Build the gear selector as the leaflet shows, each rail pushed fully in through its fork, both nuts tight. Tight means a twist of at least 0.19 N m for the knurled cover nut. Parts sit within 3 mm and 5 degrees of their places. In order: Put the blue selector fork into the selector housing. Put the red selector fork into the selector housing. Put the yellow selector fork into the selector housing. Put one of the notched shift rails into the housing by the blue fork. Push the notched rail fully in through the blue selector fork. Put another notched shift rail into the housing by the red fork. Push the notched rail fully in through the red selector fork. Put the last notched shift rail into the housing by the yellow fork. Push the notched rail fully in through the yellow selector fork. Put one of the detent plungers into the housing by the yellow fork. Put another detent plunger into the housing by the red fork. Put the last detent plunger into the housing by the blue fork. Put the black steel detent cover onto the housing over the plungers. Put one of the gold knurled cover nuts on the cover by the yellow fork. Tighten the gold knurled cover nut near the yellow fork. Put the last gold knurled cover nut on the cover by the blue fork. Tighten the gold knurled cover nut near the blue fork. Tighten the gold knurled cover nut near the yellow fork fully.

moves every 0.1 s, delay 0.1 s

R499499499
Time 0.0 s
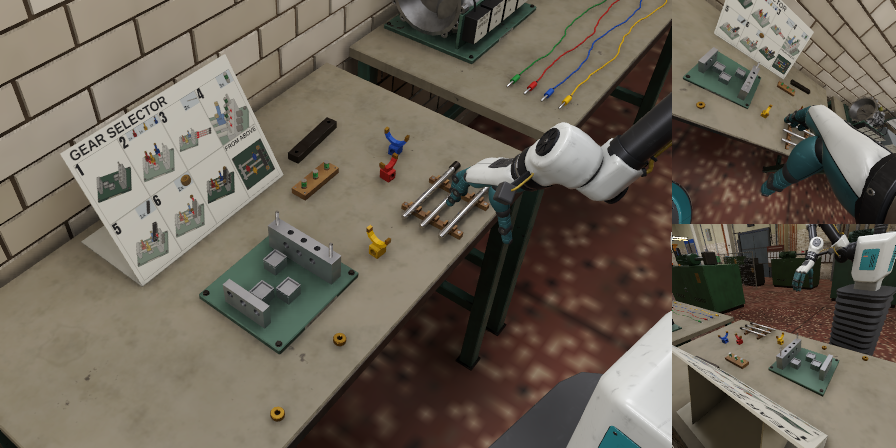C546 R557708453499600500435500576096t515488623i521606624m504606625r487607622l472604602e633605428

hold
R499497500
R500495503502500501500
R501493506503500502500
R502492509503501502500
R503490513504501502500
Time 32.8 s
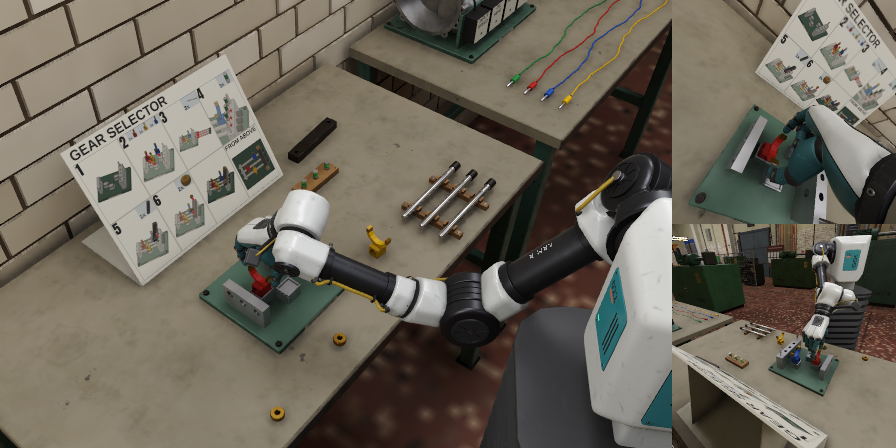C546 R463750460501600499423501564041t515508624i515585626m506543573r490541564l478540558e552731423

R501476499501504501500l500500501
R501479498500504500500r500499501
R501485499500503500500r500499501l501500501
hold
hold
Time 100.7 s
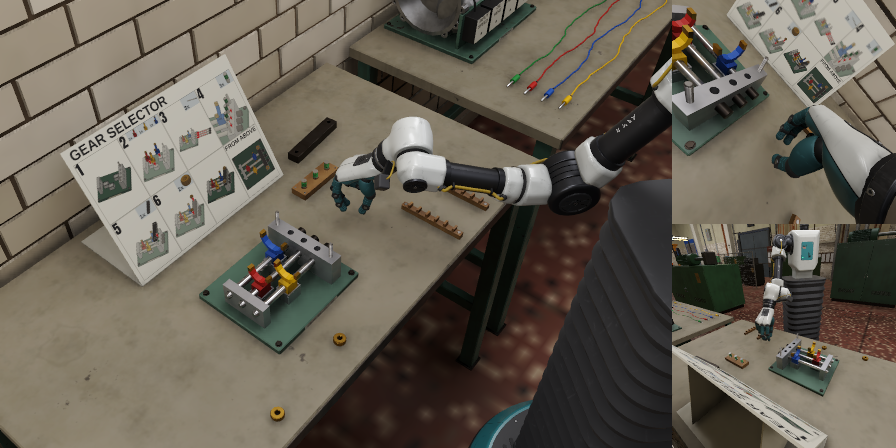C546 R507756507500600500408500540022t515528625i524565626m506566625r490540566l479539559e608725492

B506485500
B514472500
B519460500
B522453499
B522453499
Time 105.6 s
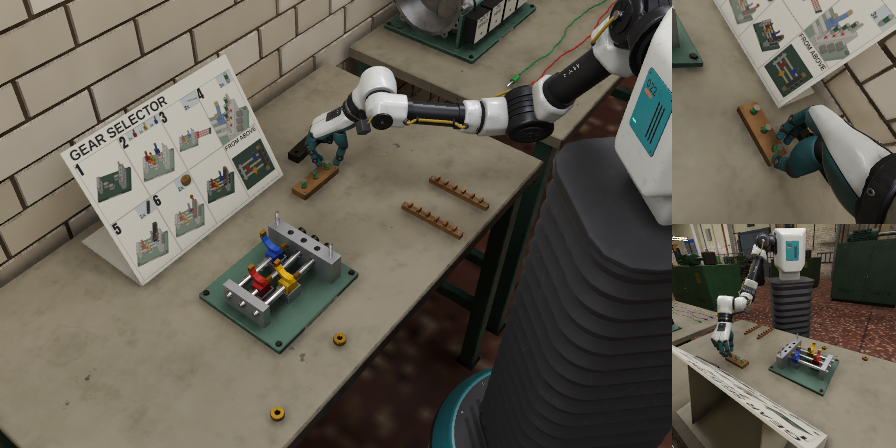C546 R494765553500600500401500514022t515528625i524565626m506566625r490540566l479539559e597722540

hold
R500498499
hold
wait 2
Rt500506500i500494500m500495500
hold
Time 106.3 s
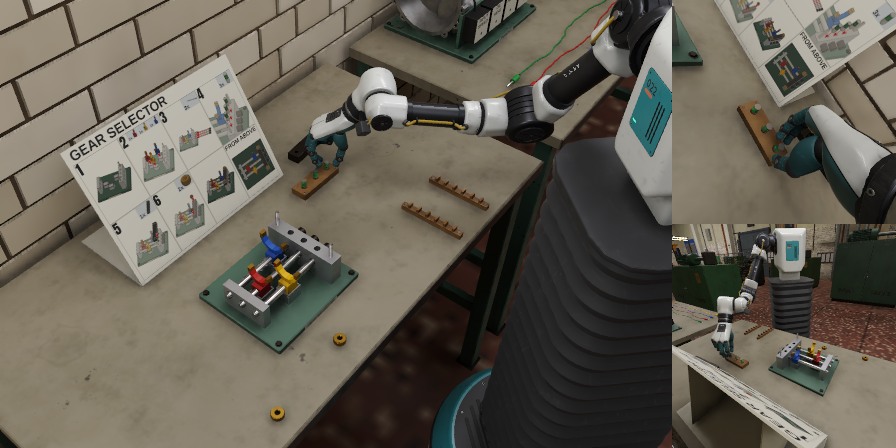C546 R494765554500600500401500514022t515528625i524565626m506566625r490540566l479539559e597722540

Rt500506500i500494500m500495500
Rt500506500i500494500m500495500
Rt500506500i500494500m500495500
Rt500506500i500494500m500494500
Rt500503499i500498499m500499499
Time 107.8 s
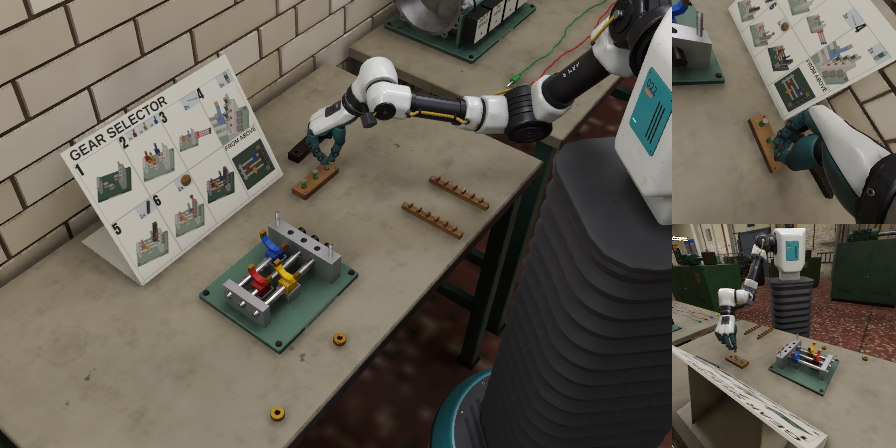C546 R493754542500600500400500494004t515537625i524555626m506557626r490541560l479540555e595722537

R496487441499470500500
R497488441499470500500
R497487441500470500500
R497487441500470500500
R497487441499470500500
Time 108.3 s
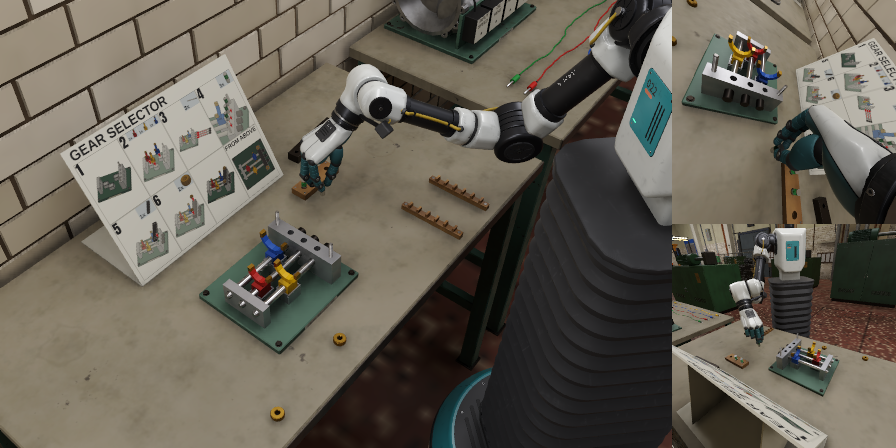C546 R491748512500600501417500445004t515537625i524555626m506557626r490541560l479540555e585722520

R497488441499470500500
R497491444500471500500
R497495448500473500500
R498499461500480500500
R500501475499488500500
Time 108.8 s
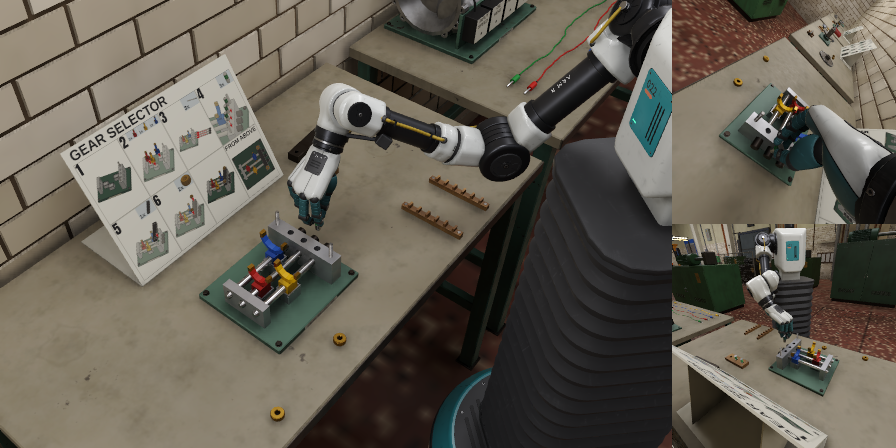C546 R489745485500600500454500411004t515537625i524555626m506557626r490541560l479540555e574715503

R501501488499494500500
hold
hold
hold
hold
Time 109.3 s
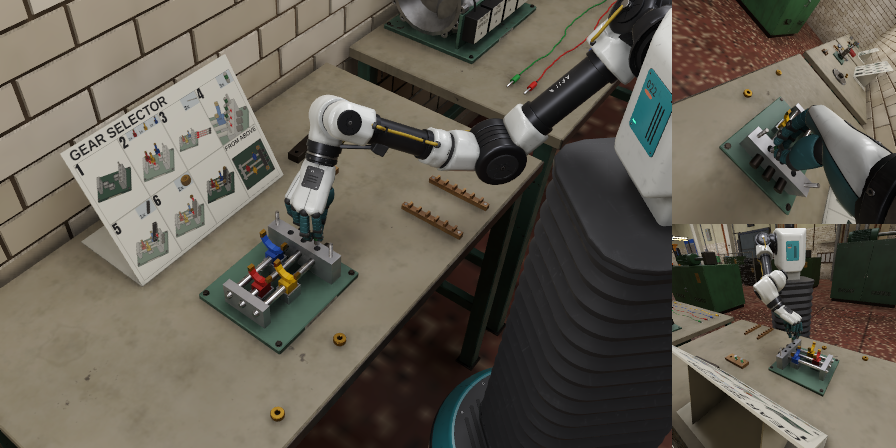C546 R489746480500600499461499408004t515537625i524555626m506557626r490541560l479540555e573714502

R501499498501500500500
R501500497502500500500
R501501495503500500500
R501503495504500500500
R501506495
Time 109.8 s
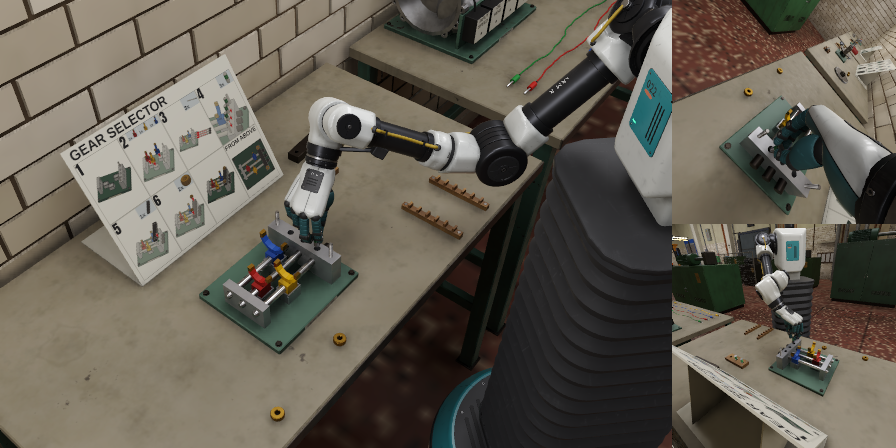C546 R489747479500600503461503408004t515537625i524555626m506557626r490541560l479540555e573714499

R501508497
R501509499
R501509500
R501507499
R501503499
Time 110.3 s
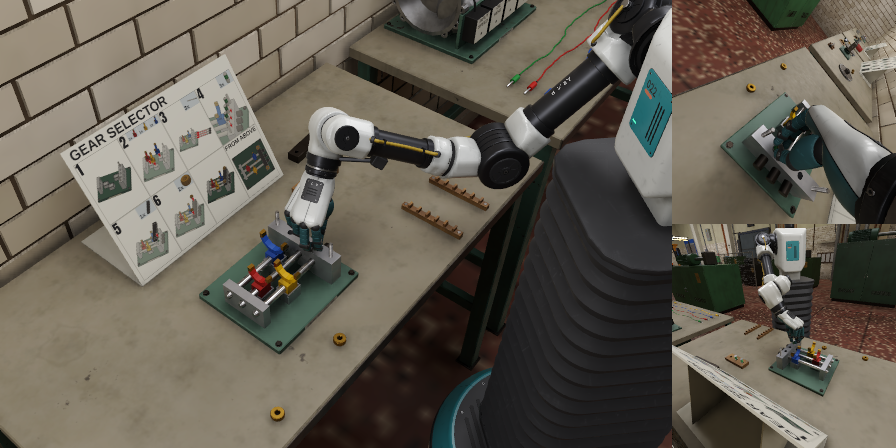C546 R489752479500600504461504408003t515537625i524555626m506557626r490541560l479540555e574714499

hold
R501500499
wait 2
R501499499
R501497499
R501493499
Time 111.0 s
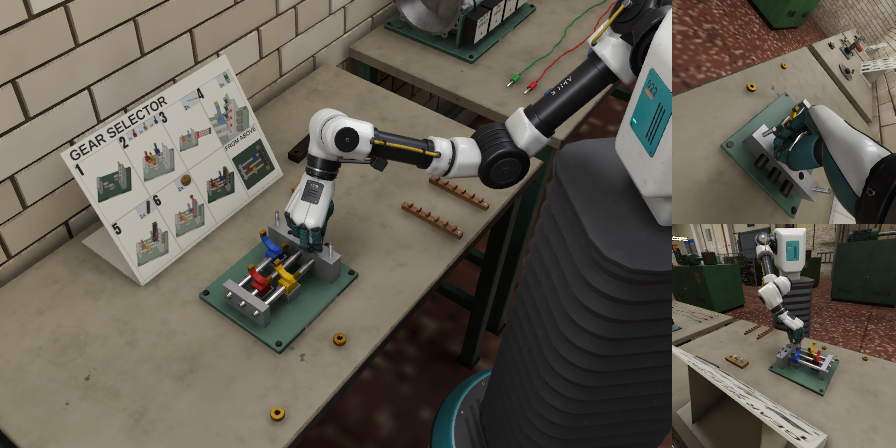C546 R489752479500600504461504408003t515537625i524554626m506557626r490541560l479540555e574714499

R501490499
R501488499
R501488499t502508498i499497499m499495497
R501490499
R501493499
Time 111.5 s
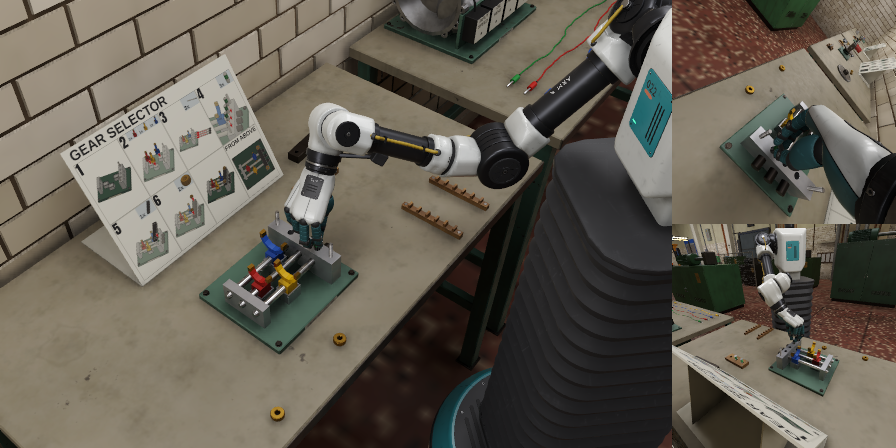C546 R489748478500600504461504408003t515537625i524555626m506556626r490541560l479540555e573713499

hold
R501497499
Rt499507498m501497499
hold
hold
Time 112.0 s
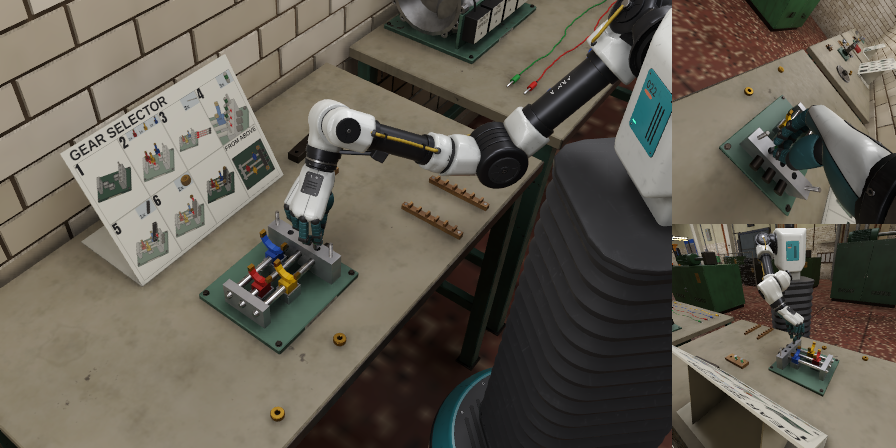C546 R489747478500600504461504408003t516537625i524555626m506556626r490541560l479540555e573713498

R501499499501500499500
R500499499501500497500
R500501499501500496500
R500503499501501495500
R500505499501501496500
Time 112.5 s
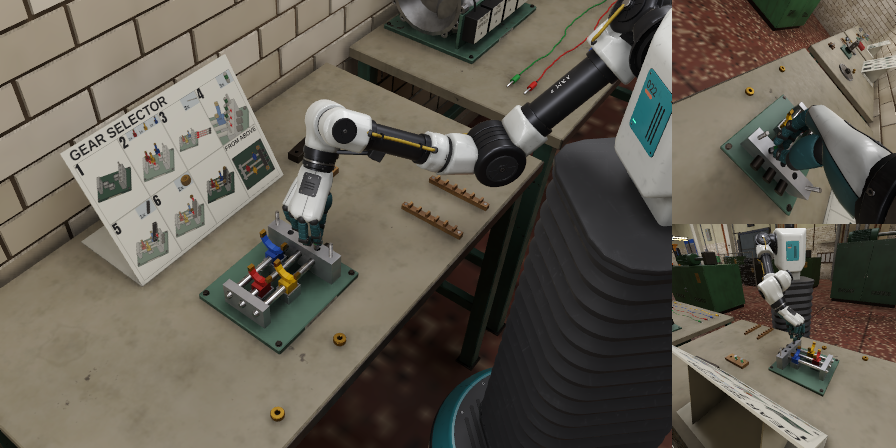C546 R489748478505600505461507408003t516537625i524555626m507556626r490541560l479540555e571711498

R501506499501500498500
R502508499
R501508499
R501505499
R501502499
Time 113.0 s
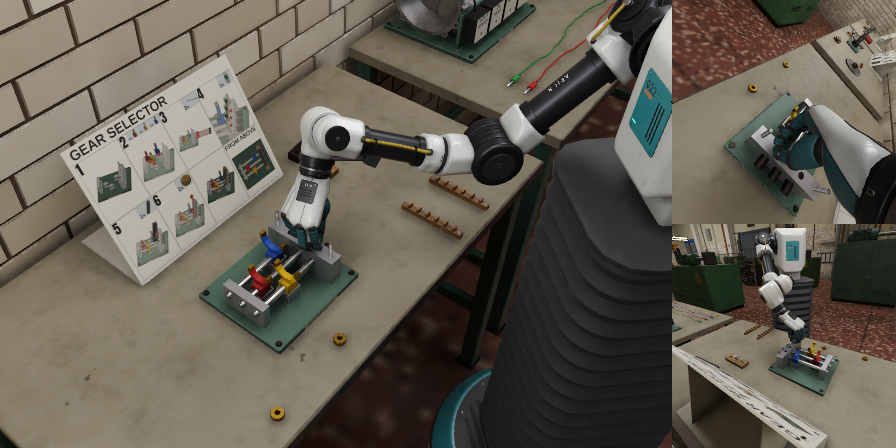C546 R489752478508600506461509408003t516537625i524555626m507556626r490541560l479540555e570711498

hold
hold
R501500499
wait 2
Rt499504499i500499499m500498499
Rt500499500i500499500m500499500
Rt500498500i500502500m500502500
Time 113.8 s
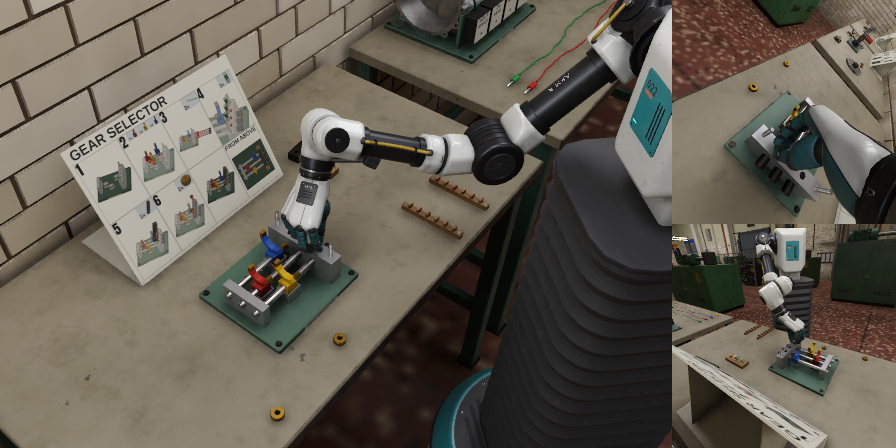C546 R489752478507600506461509408004t516537625i524555626m507556626r490541560l479540555e570711498

Rt500496500i500505500m500505500
Rt500491499i500512500m500511500r500500502l500500501
Ri499511500m500510500r500499503l500500502
Rt500495499i500507499l500500503
Rm500501500r500499503l500500502
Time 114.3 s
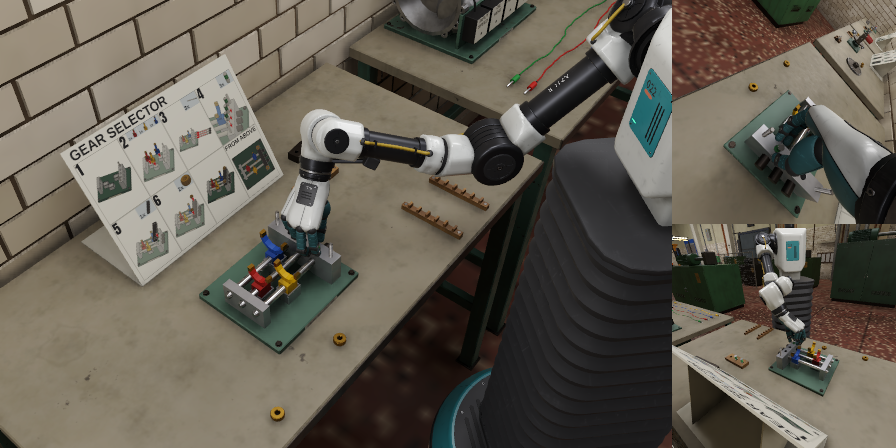C546 R489753478508600506461509408024t516527625i524566626m507567626r490540562l478540556e570711498

Rt499501500i500499500r500500502l500500502
Rm500498500r500500502
R501497499
R501494499500500501500r500500501l501499501
R501489502498501502500
R502484507497503504500
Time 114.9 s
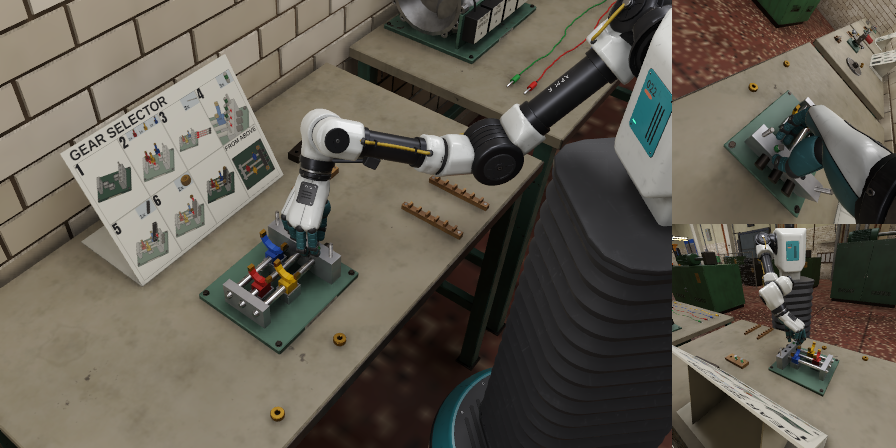C546 R489751478507600506461508408023t515528625i524566626m507566626r490540565l479540559e571711498

R502484518496508505500
R502489529497513505500
R501497541498518503500
R500503548499522502500
R500507552499524501500
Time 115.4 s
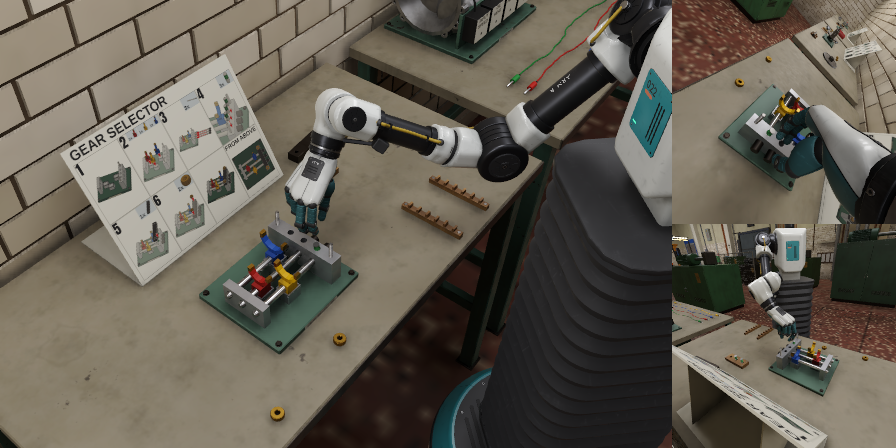C546 R489747492500600500442500418023t515528625i524566626m507566626r490540566l479539559e578718511

R500509551500524500500
R500509552501524500500
R500509552501524500500
R500509552500524500500
R500509552500524500500
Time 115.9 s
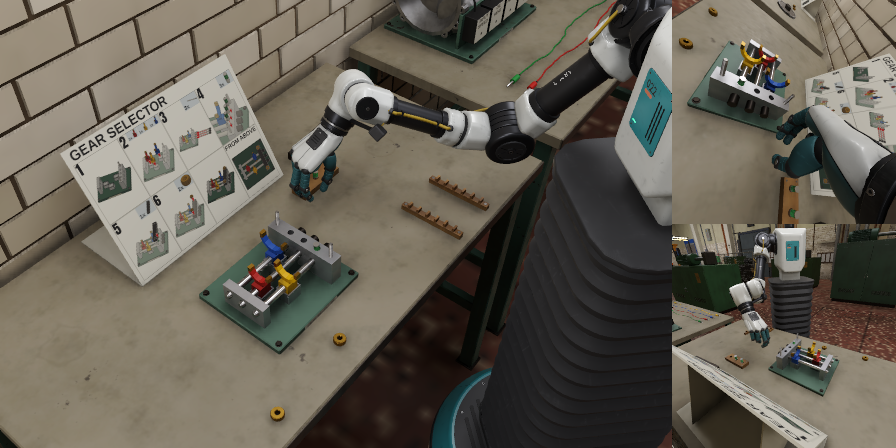C546 R488752519500600500414500450023t515528625i524566626m507566626r490540566l479539559e585720528

R501509551501523500500
R500508548501522501500
R500507538501518501500
R500504527501513500500
R501501515501507500500
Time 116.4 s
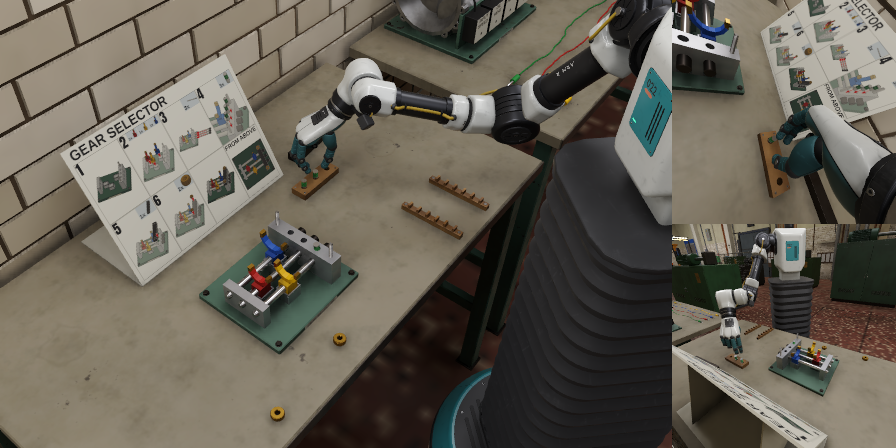C546 R487757543500600500401500484023t515528625i524566626m507566626r490540566l479539559e589719538

R501499505
hold
R501498499500500500500
hold
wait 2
R501497493500497500500
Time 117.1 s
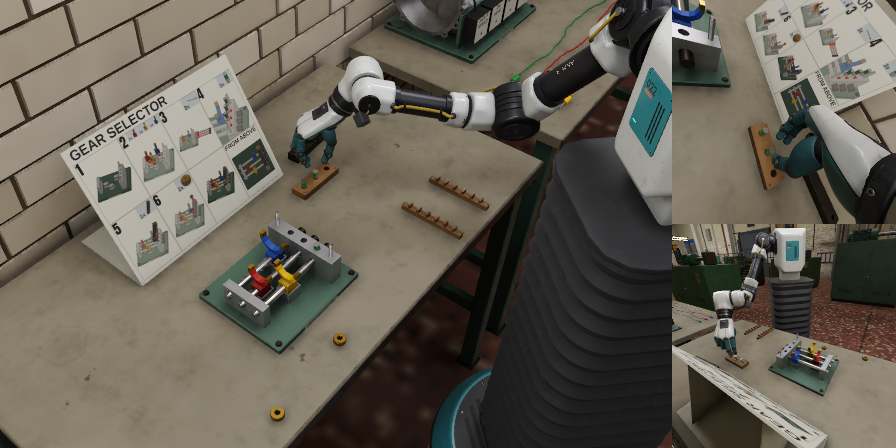C546 R487758546500600500401500489023t515528625i524566626m507566626r490540566l479539559e589719539

R501495484500493500500
R501492471500488500500
R502490461500483500500
R502489453500479500500
R502488449500477500500
